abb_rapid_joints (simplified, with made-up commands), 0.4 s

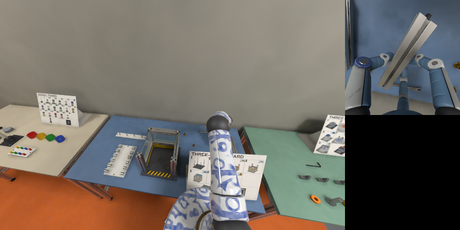R joints -8 67 -33 73 40 51 -117, 620 -104 55, 0 0 -100, 13 99 0, 27, tips 0 -28 146, 14 11 144, -14 12 144. Torso joints 582. Base. Camera 24 164 853, 73 12 -67, 16 -99 0
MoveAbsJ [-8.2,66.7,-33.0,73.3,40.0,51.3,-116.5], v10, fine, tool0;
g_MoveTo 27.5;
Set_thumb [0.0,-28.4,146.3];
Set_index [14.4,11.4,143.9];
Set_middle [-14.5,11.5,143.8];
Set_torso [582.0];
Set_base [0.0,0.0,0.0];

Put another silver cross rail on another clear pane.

MoveAbsJ [-13.5,57.1,-37.5,78.1,37.3,57.5,-114.9], v300, fine, tool0;
g_MoveTo 12.6;
Set_thumb [0.0,-17.6,142.8];
Set_index [9.3,5.0,140.9];
Set_middle [-9.4,5.1,140.8];
Set_base [0.0,-0.1,0.0];
